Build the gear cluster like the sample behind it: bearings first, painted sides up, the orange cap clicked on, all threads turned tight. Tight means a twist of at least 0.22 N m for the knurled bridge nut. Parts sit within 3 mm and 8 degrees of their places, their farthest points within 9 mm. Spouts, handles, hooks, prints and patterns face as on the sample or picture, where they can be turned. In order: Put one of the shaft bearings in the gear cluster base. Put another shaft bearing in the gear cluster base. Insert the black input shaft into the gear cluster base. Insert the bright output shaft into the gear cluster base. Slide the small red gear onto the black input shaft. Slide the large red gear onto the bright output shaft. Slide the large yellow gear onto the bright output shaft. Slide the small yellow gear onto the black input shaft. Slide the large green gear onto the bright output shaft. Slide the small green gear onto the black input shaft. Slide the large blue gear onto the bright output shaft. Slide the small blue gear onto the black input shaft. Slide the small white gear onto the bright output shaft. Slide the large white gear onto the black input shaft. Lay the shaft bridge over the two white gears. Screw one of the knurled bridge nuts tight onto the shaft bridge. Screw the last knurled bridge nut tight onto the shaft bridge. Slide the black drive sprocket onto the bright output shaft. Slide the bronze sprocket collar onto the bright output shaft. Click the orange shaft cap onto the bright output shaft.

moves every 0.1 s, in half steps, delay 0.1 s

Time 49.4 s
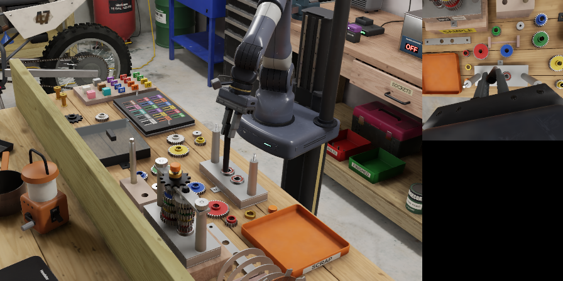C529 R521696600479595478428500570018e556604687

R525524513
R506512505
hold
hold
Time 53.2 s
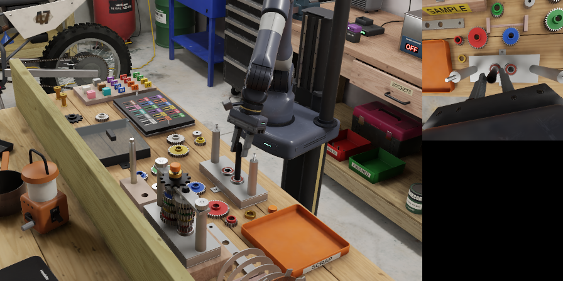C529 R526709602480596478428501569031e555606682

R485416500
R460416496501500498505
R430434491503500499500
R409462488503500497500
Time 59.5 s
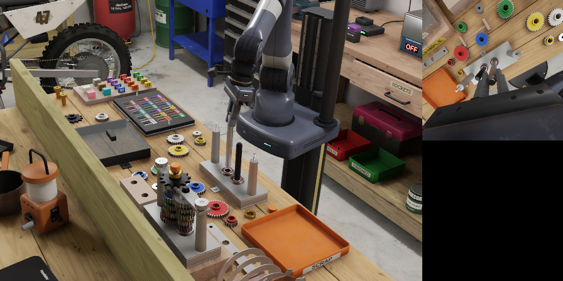C529 R519693613484599495472500596018e556603690

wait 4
R499498502
hold
R499498502
R499498502
hold
hold
R499506502
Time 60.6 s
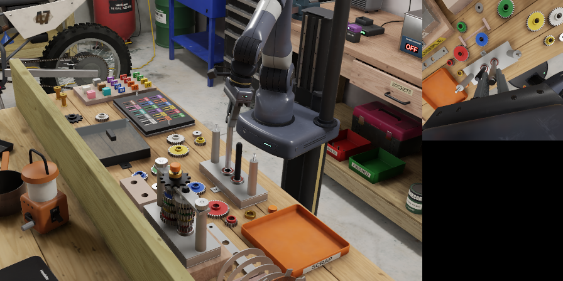C529 R519694613484599495472500596018e555603689

R499514502
R499518502
R499518502
R501524503
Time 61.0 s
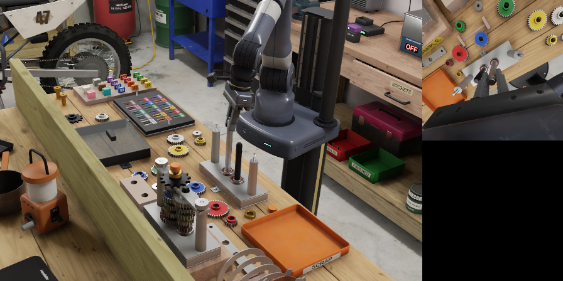C529 R519698613484599495472500596018e555604688

R500532504
R499536502
R499536502
R499530502
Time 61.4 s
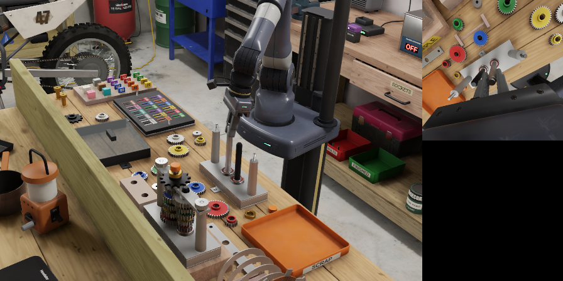C529 R519704613484599495472500596018e554605685

R498526504
R498524504
R501526503
R501528503
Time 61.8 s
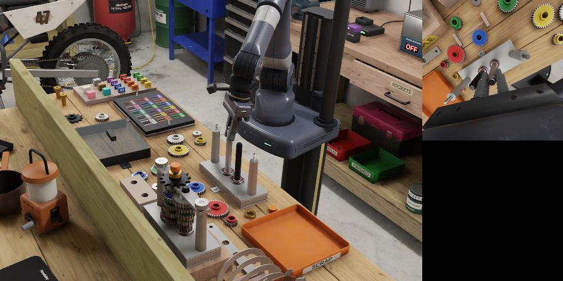C529 R519705613484598495472501596018e554605684

R499526502
R498518504501500498500
R498508504
R499504502
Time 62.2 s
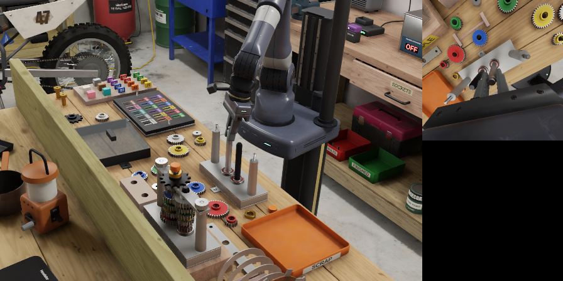C529 R519705613484599495472501596018e554605685

R499500502
R501498503
hold
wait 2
R499500502500500500513
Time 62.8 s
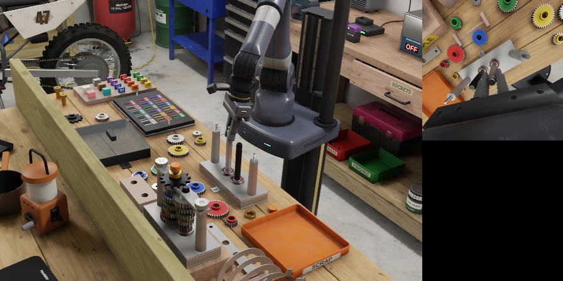C529 R519705613484599495472500596018e554605685

hold
hold
hold
R499488502
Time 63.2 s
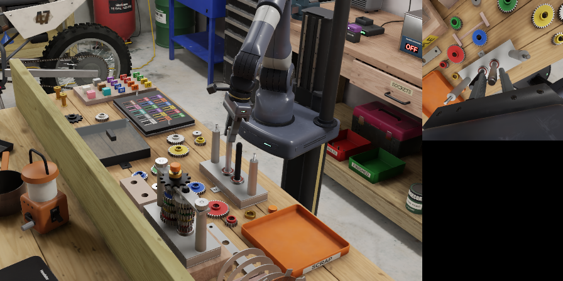C529 R519705613484599495472500596031e554605685

R499466502
R500438500501500498500
R501416498501502498500
R501422478501506492508
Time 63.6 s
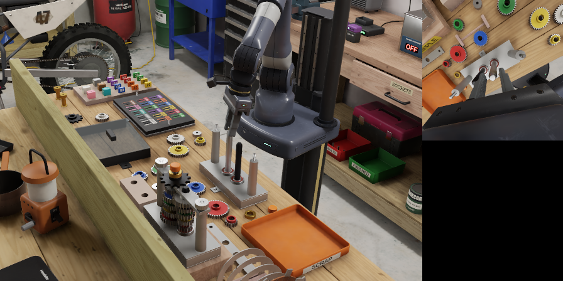C529 R519693613485599495473500596031e555603689

R501450452504512482500
R502494431507518475500
R503538425506520472500
R504566423504520471500
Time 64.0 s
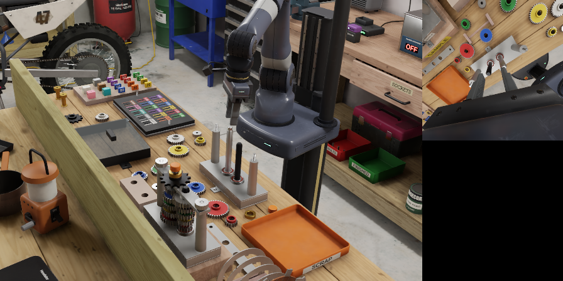C529 R520688602498600499482500598039e549609675

R503574425501520472500
R504574427501520474500
R503574429501520474500
R504574427499520473500
